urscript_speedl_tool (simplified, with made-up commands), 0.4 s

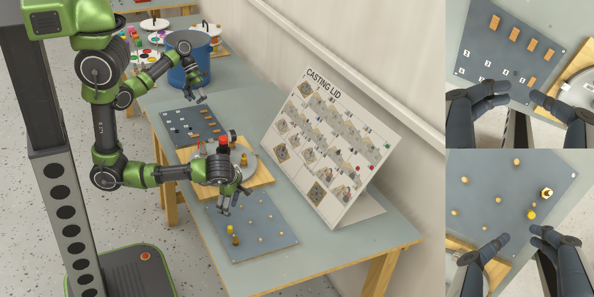R 30 1071 1086, 0 100 1, -53 1 -84, 32, tips 0 -25 146, 12 24 147, -12 24 147. L -118 1016 1689, 0 100 0, 69 0 -73, 26, tips 0 22 129, 12 -21 131, -12 -21 131. Base. Camera 1987, 0 60 80, 100 -1 0

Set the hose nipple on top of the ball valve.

right: speedl(in_tool([0.119, 0.104, 0.047, 0.00, 0.00, 0.33]), a=5)
right: rq_move(191)
right: set_thumb([0.000, 0.000, 0.000])
right: set_index([0.000, 0.000, 0.000])
right: set_middle([0.000, 0.000, 0.000])
left: speedl(in_tool([0.000, 0.000, 0.000, 0.00, 0.00, 0.00]), a=5)
left: rq_move(202)
left: set_thumb([0.000, 0.000, 0.000])
left: set_index([0.000, 0.000, 0.000])
left: set_middle([0.000, 0.000, 0.000])
set_base([0.000, 0.000, 0.000])
